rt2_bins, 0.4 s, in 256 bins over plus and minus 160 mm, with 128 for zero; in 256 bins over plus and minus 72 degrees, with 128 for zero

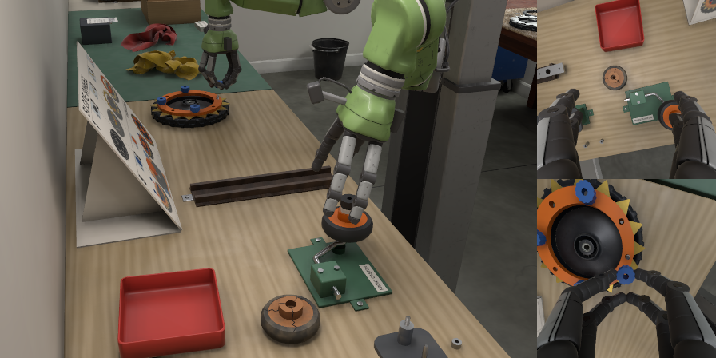R 389 -280 912, 0 0 -100, -97 -24 0, 20, tips 18 -19 147, 18 18 147, -18 6 143, -18 -8 143. L 399 527 1030, 32 -1 -95, -26 -96 -8, 126, tips 18 74 147, 18 -74 147, -18 -74 147, -18 74 147. Base. Camera 706 1192 1438, -26 -84 -48, -96 29 1

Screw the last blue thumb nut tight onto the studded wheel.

0 127 125 123 128 128 128 244 128 128 128 128 128 128 128 128 128 128 128 128 128 128 128 128 128 128 0 128 128 128 128 128 128 128 128 128 128 128 128 128 128 128
